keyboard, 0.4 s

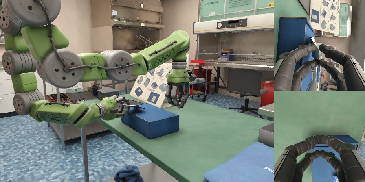R 168 243 849, 0 100 0, -85 0 -53, 0, tips 19 -4 146, 18 7 147, -18 6 146, -18 -5 147. L -59 262 912, 56 9 82, 5 -100 8, 4, tips 18 6 147, 18 -13 147, -18 -7 147, -18 7 147. Base. Camera 383, 0 21 98, 100 1 0

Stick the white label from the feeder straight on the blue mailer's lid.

R> d1 r1 s3 thumb 0 -5 2 index 0 6 3 middle 0 6 3 ring 0 -6 3 L> d8 r23 w8 i1 e8 x4 thumb 0 -5 -3 index 0 10 -4 middle 0 10 -5 ring 0 -10 -5
